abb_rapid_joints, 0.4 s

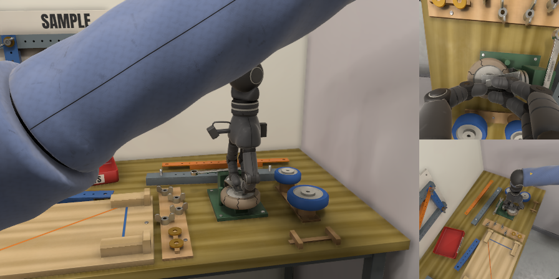R joints 20 123 -31 119 -69 23 116, 411 -718 67, -1 0 -100, 99 -13 -1, 3, tips 0 -15 158, 15 13 160, -15 9 159. Torso joints 465. Base. Camera -316 -415 434, 91 -28 -30, -30 -95 -2
MoveAbsJ [20.4,123.2,-31.2,119.5,-68.5,23.2,116.2], vmax, fine, tool0;
g_MoveTo 3.1;
Set_thumb [0.0,-14.8,158.2];
Set_index [15.2,12.9,159.8];
Set_middle [-15.2,8.8,159.5];
Set_torso [465.4];
Set_base [0.0,0.0,0.0];

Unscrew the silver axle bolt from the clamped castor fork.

MoveAbsJ [17.3,125.4,-31.2,119.5,-64.2,24.2,73.4], vmax, fine, tool0;
g_MoveTo 0.5;
Set_thumb [0.0,-12.5,156.9];
Set_index [15.2,8.9,158.8];
Set_middle [-15.2,8.4,159.1];
Set_base [0.1,-0.1,0.0];
